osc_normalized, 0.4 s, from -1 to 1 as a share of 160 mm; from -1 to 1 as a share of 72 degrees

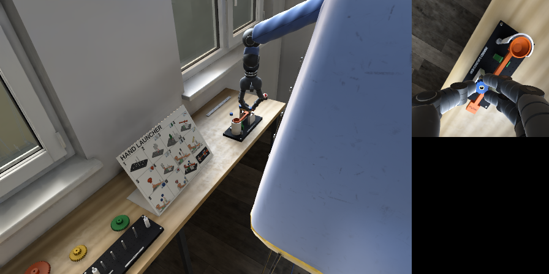R 607 -670 898, -1 0 -100, 88 48 0, 11, tips 0 -18 176, 15 14 177, -15 17 177. Base. Camera 8 454 1701, 50 -61 -62, -81 -58 -8

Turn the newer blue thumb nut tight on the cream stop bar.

[0.000, 0.002, 0.001, -0.004, 0.000, -0.565, 1.00, 0.000, 0.000, 0.000, 0.000, 0.000, 0.000, 0.000, 0.000, 0.000, 0.000, 0.000, 0.000]
